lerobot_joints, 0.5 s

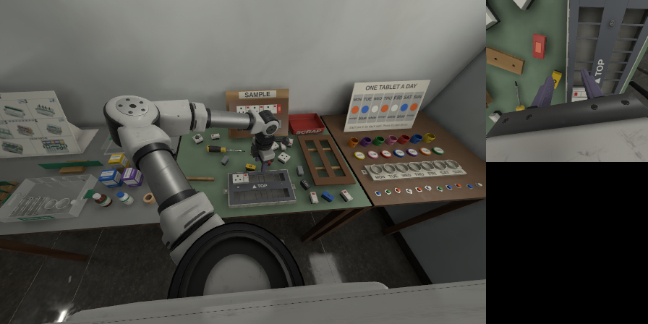R joints -40 105 106 116 83 70 2, 660 -114 83, -1 0 -100, -97 -25 1, 52. Torso joints 666. Base. Head -4 53. Camera 245 -6 650, 61 -5 -79, -8 -100 0
{"j1.pos": -39.8, "j2.pos": 104.8, "j3.pos": 106.0, "j4.pos": 116.4, "j5.pos": 82.9, "j6.pos": 69.7, "j7.pos": 2.1, "grip.pos": 47, "t1.pos": 666.4, "forward.pos": 0.0, "left.pos": 0.0, "turn_left.pos": 0.0, "pan.pos": -4.4, "tilt.pos": 52.5}

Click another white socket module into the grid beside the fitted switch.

{"j1.pos": -18.9, "j2.pos": 100.8, "j3.pos": 107.8, "j4.pos": 93.9, "j5.pos": 80.0, "j6.pos": 72.1, "j7.pos": -21.4, "grip.pos": 47, "t1.pos": 666.4, "forward.pos": 0.0, "left.pos": 0.0, "turn_left.pos": 0.0, "pan.pos": -4.5, "tilt.pos": 52.5}
